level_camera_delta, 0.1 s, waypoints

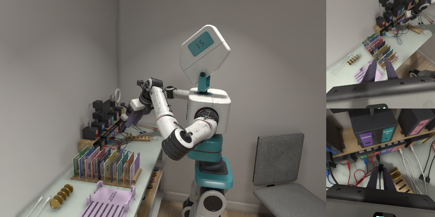R -274 667 1583, -38 88 27, 57 0 82, 18. L -134 398 1035, -42 82 39, 68 0 73, 30. Base. Camera 767, 2 29 96, 100 -5 0

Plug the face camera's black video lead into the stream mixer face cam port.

R491508508502490503482 L500500500 B500500500
